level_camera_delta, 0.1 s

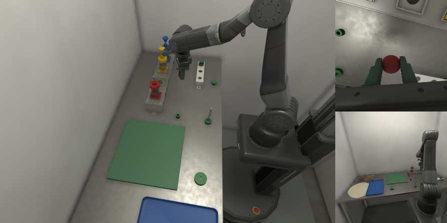R 61 668 776, 0 100 0, -16 0 99, 31. Base. Camera 824, -2 78 62, 100 2 0

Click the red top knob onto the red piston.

R461459480500512500469 B500500500
